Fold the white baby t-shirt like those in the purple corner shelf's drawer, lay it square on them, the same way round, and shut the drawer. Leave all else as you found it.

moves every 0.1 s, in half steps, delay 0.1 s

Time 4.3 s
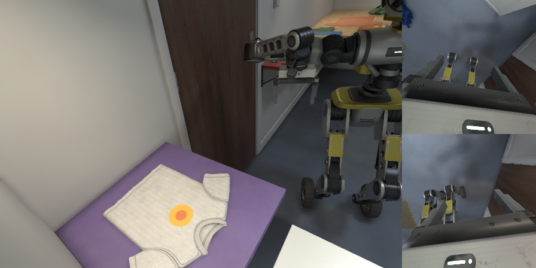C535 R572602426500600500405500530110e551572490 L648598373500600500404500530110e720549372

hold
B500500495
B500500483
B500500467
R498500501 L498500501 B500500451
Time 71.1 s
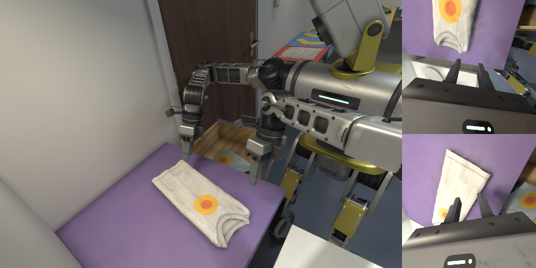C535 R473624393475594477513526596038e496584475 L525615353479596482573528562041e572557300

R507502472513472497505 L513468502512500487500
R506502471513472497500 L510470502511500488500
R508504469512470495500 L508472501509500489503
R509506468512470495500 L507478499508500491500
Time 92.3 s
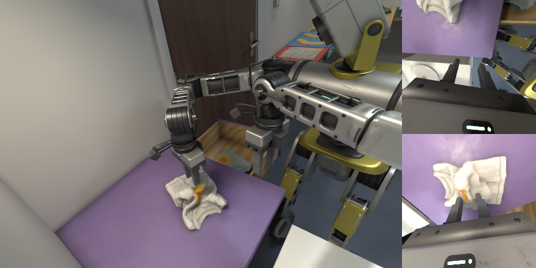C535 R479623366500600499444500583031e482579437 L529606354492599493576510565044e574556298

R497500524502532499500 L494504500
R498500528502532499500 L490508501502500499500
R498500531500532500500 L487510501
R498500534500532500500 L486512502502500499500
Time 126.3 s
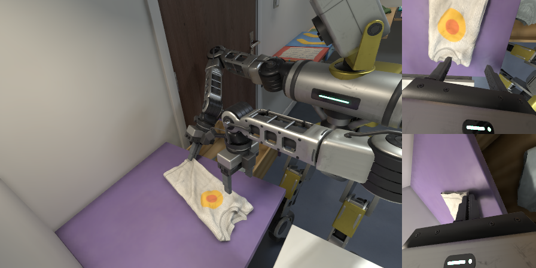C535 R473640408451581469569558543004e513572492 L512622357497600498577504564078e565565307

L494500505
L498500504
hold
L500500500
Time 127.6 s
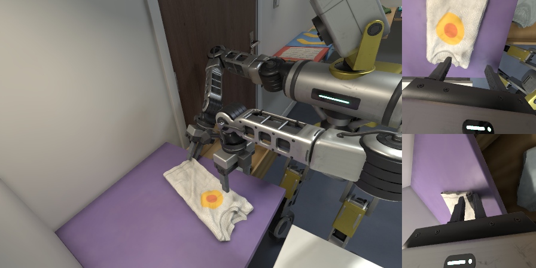C535 R473639409451582469569558543020e514572493 L511622359499600500576501564078e563566309

R506476510509502486500
R509472513513500481500
R509474511514494482500
R507478505514488485504
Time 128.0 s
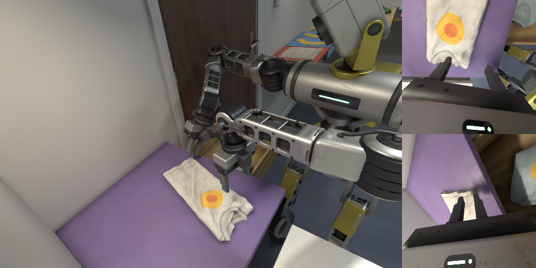C535 R474635411459588475575548546023e514571493 L511622359499600500576501564078e563566309

R506482500513480491500
R504484499512474495503
R505486496511472498500
R505488496511472498504
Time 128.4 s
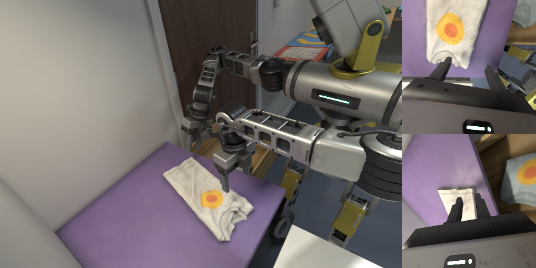C535 R476631411469593479571538560030e512572492 L511622359499600500576501564078e563566309

R506488495511472498500
R505488493511470498503
R505490490511470498500
R505490490511472498503
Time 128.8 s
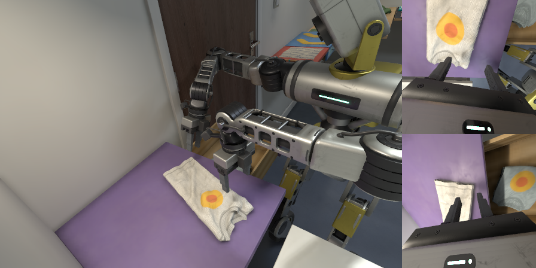C535 R477628410475595481556531577037e510573490 L511622359499600500576501564078e563566309

R505492488511472498500
R505492485511472498503
R505494482511472498500
R505494482511472498503
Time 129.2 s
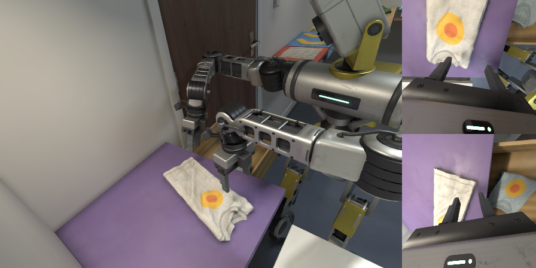C535 R478626407481597485536522591043e504575485 L511622359499600500576501564078e563566309

R506496479511472498500
R504496475509472498503
R503498473509474498500
R501498477510476499500
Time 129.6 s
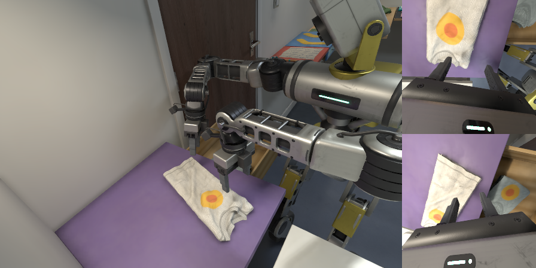C535 R479625403485598488519515597049e500577480 L511622359499600500576501564078e563566309

R501498480507482499500
R500500484504488499500e484498479
R501500492503494500500
hold
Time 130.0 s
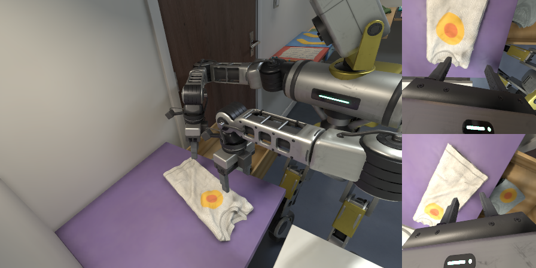C535 R479625398487599492505509599049e495579474 L511622359499600500576501564078e563566309

hold
hold
B497500497
B487500488
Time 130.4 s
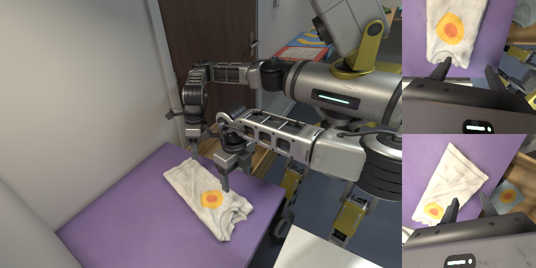C535 R479625398487599492504509600049e495579474 L511622359499600500576501564078e563566309

B473501475
R502498506 L501498504500500500500 B459501462
B448502452
B441503446
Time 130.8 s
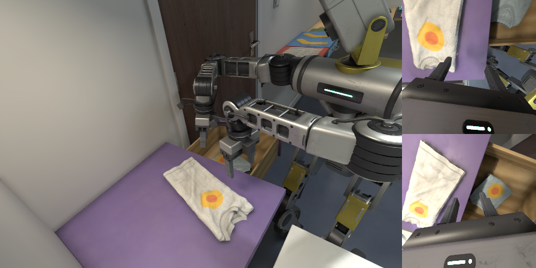C535 R490625417486599493513509599049e508579487 L518622375500600500582500558078e566566318

R501500502 B438503443
B440503444
L500500500 B445503448
B453502456
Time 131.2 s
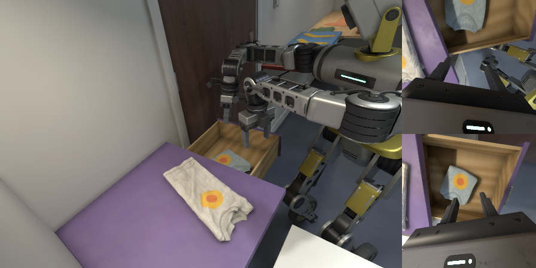C535 R517625451485599495529509595049e546579517 L537622404500600500590501543078e574566341

B464501466
B478501479
R497500497 L497502497
R496500495 B500500508
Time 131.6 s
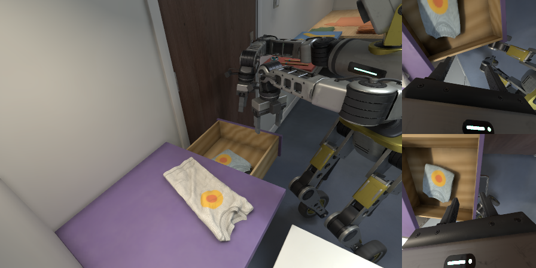C535 R533624466485599497538509592049e573579532 L549622418499600500594501535078e582566354

B501500524
R499500498 L502500499 B500500540
B500500553
R500500497500498500500 L500500497 B500500563
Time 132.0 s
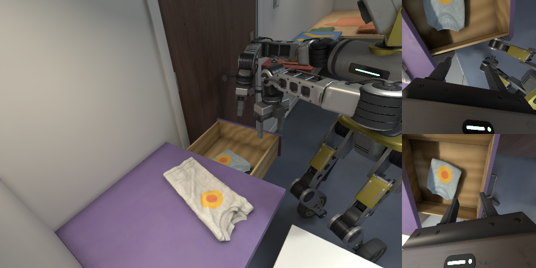C535 R529624455485599495530509595049e565579526 L549622409499600500590501543078e586566349

L499500498500498500500 B499500569
R502500499 B499500572
B500500571
B500500566
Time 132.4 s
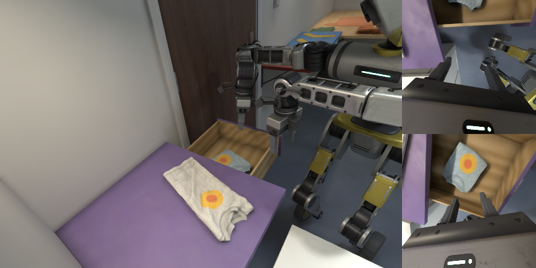C535 R525624430487599492508509599049e546579508 L554622389499600500579501561078e602566338

B500500558
B500500546
B500500532
R498500501 B500500517
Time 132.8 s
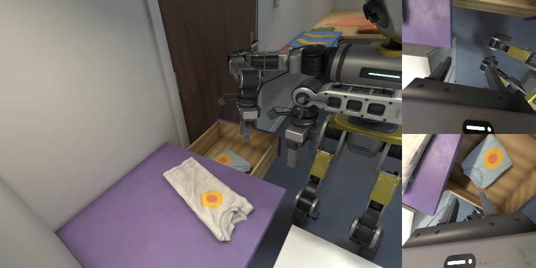C535 R525625410488599490493509599049e533579489 L561622375499600500568501573078e618566332

R500500503500502500500 L500500503500502500500 B500500502
B502500489
B505500479
B508500470
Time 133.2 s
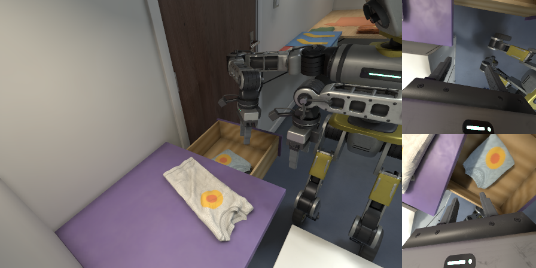C535 R525625411488599491494509599049e531579487 L560622375499600500569501572078e619566331

R498500501 L498500501 B511500461
B513499453
L498500501 B514499445
B516499437
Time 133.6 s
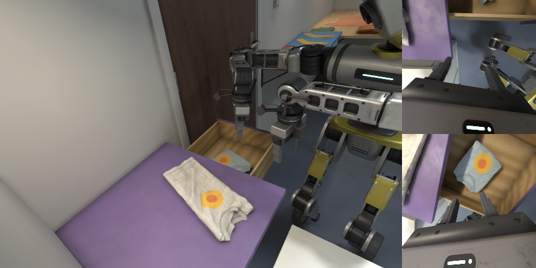C535 R521625423487599492506509599049e536579496 L551622383499600500577500563078e606566332

R501500502 B518499431
B519499427
B520499423
R501500502 B521498420
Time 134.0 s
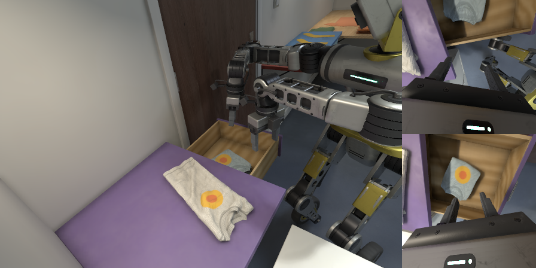C535 R518625444485599495527509596049e548579512 L539622398500600500589500546078e583566337

B521498419
B521498419
R500500500 L501500502 B521499420
B520499422
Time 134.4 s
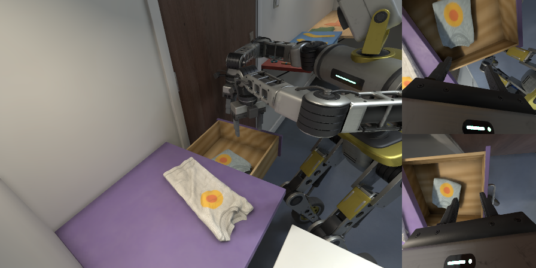C535 R520625472485599499552509585049e570578531 L529622422500600500598500520078e551566353

B519499426
L500500500 B518498431
B516499437
B514499443
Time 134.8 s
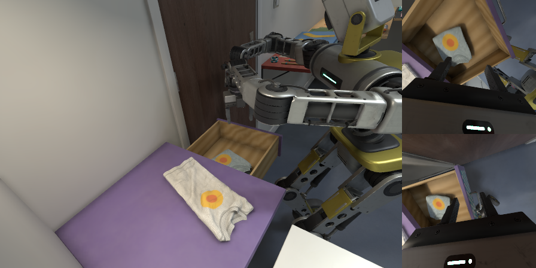C535 R527625492485599502568509573049e588579539 L525622442500600500600500499078e533566370

B512499451
B511500460
R499500498 L499500498 B508500469
B506500479
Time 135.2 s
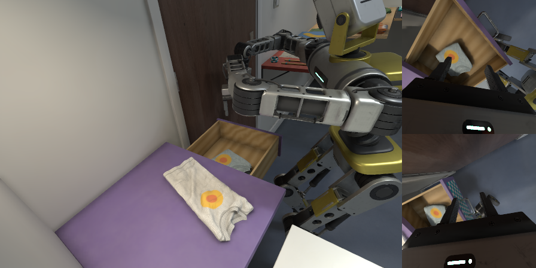C535 R533625503485599504577509563049e600579542 L525622454500600500599500487078e524566381

B503500489
R497500500
R499500498 L500500497
hold
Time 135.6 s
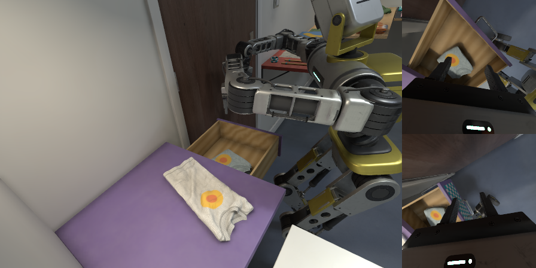C535 R534625505485599504578509562049e602579543 L525622455500600500599500485078e522566383

hold
hold
R495500486500494500500 L494500490500502500500
R491502468501490502500 L487502476500506500497
R484502448501484502500 L480504462500510500500
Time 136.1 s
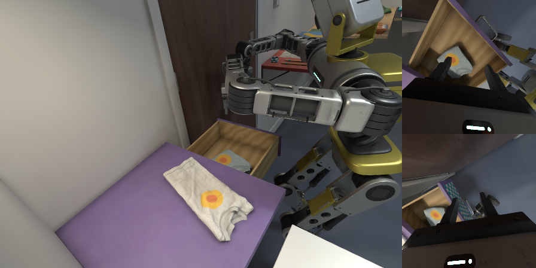C535 R534625503485599504576509564049e599579542 L524622453499600500599501484078e521566380

R479502433503478503500 L473504451500512500500
R474504422503472503500 L468506443500514500500
R471504416503470503500 L464506438502514499497
R472504413501470504500 L465506435502514499500
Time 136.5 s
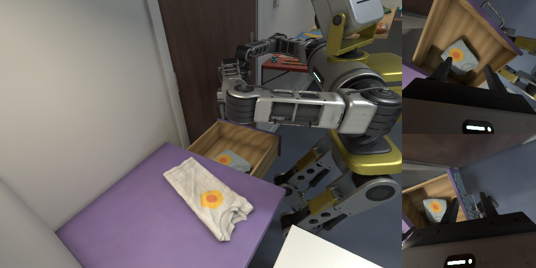C535 R529626488483598503564509576049e584582538 L518623443500600501597501474071e519568368

R472504410501470504500 L465506435500516500500e496500437
R472504410501470504500 L465506435500516500500e498500440
R472502413503470503500 L465506435499516498496e501502441
R473504412503470503500 L465506435499516498500
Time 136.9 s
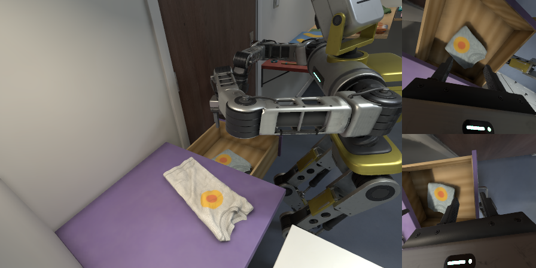C535 R523626469479598500545509589049e567585529 L510625429500600502593500463067e518568355

R473504412501470504503 L465506435500516500500
R472504410501470504500 L465506435500514500500
R472502410501470504500 L465506435500514500496
R473504412503470503500 L465506435500516500500
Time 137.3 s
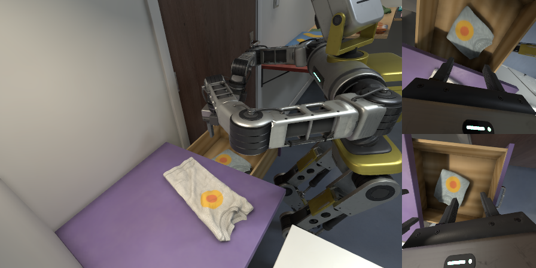C535 R517627452477597498527508596052e556586519 L504626417501600502589500454068e519570345

R473504412503470503500 L465506435500516500500
R473504412501470504500 L465506435500516500500
R473504412501470504500 L465506435500516500496e517500453
R473502412501470504500 L465506435500516500500e517496459
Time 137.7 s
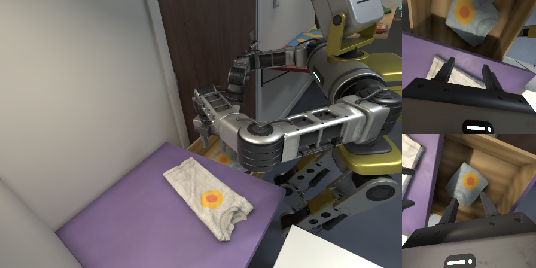C535 R511628430476597494501507600052e543586500 L495627401501600502582500443059e523571332

R472502410501470504500 L465506435502516499500
R472504410501470504500 L465506435502514499500
R473504412501470504500 L465506435500514500497
R473504412501470504500 L465506435500516500500
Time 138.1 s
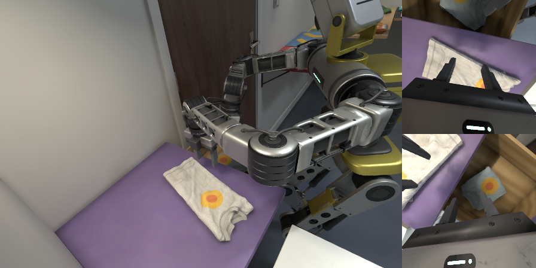C535 R506629414475596490482505598052e538586488 L488628389502600503576500435060e525572326

R473504412501470504500 L465506435500516500500
R473504412504470505500 L465506435500516500500
R474504413504470505500 L465506435500516500496
R477502419501472504500 L467506441500514500500e508496488
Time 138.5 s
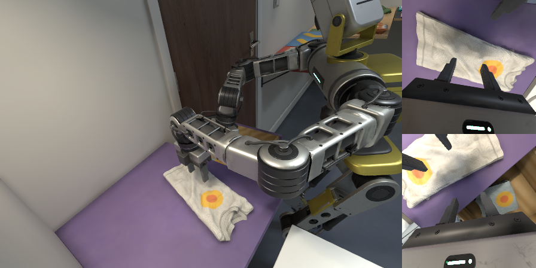C535 R500630395476596487460502592052e536584470 L481630375503600503567500426057e528574320

R478502429500476503500 L471504448500512500500
R481502445500480503500 L476502460500510500500
R488500460500486503500 L485502471500508500500
R494500478 L492502485
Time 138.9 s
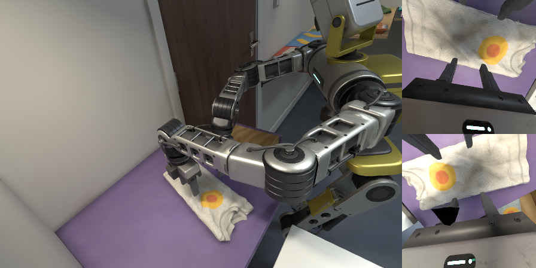C535 R495630379476596484444500583052e537583454 L474631363504600503560500420053e530574318

R498500494
L500500500
R498500501500500500500 L500500500
R500500500
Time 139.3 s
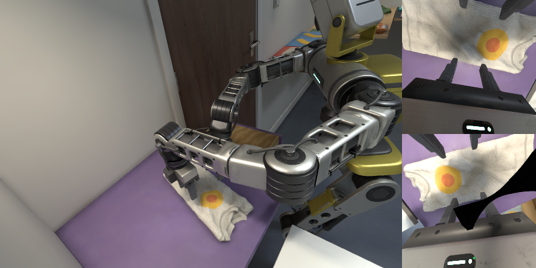C535 R494630377476596483441500581052e537582451 L474631361503600502559500419053e530574318

hold
R500504500 L500504500
R498510501 L498510501
R498516501 L498516501
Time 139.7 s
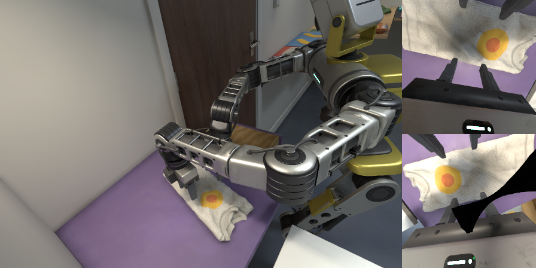C535 R494631377476596483441500581052e537582451 L474631361503600502559500419053e530574318

R498520501 L498520501
R500524503500498500500 L500524500
R500526503 L500526500
R500524500 L498524501
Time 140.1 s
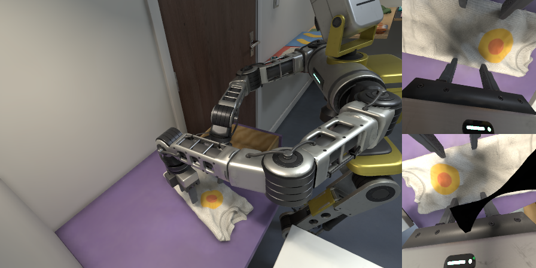C535 R494635377476596483441500581052e537584452 L473636362504600502559500419053e530576318

R500520500 L498520501
R500516500 L498516501
R498512501 L498512501
R500508500
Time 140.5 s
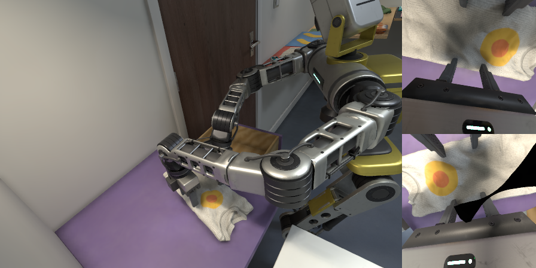C535 R494640377476596483441500581052e538587452 L473640362504600502559500419053e529578319

L500502500
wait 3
L500502500
R499504498 L500504500
R497508500 L500508500
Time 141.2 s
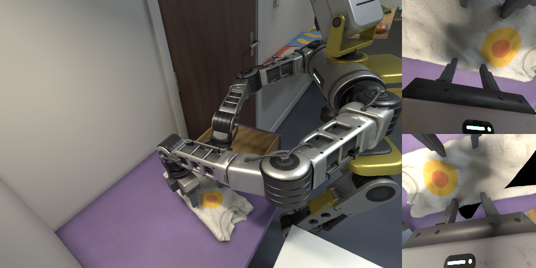C535 R494640377476596483441500581052e538587452 L473641362503600502559500419053e529578319

R499508498 L500508500
R499506498 L500508500498500501500
R499508498 L500508500
R497508500
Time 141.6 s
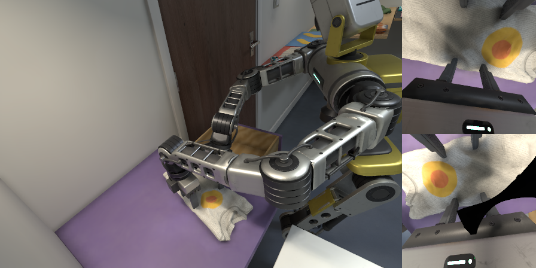C535 R494641377476596483441500581052e538588451 L473642362503600502559500419053e529579319

R497506500 L502506499
hold
R497508500 L500508500
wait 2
R497508500500500500496 L500508500502500499495
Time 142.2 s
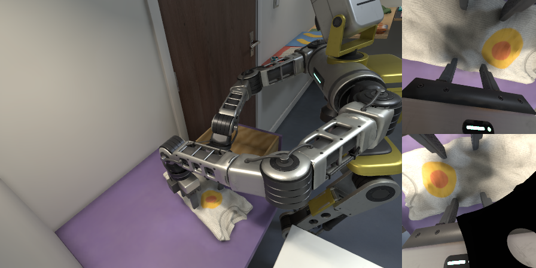C535 R493642377476596483441500581052e538588451 L473642362502600502559500419053e529579319

hold
hold
L502508499
hold
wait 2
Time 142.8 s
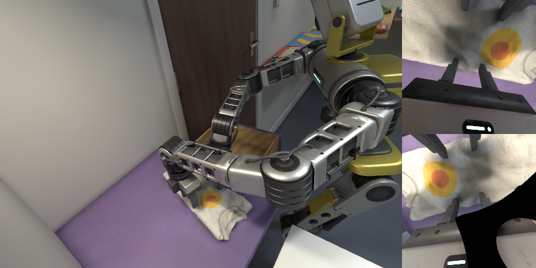C535 R493642377476595483441500580048e538588451 L473642362502600502559500419048e529579319

hold
hold
hold
hold
L500510500
hold
L502508499
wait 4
L500510500
hold
hold
L502508499
hold
hold
hold
L500510500
hold
hold
hold
L502508499
R499510498
hold
R498508501
L500510500
hold
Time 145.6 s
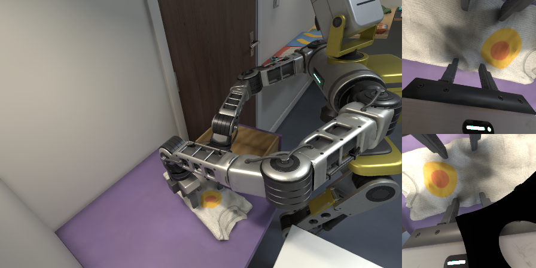C535 R493642376476595482441500580048e538588451 L473642362502600502559500419048e529579319

hold
R499510498
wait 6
L502508499
hold
hold
L500510500
hold
R498508501
hold
R497510500500500500495 L502508499500500500495
hold
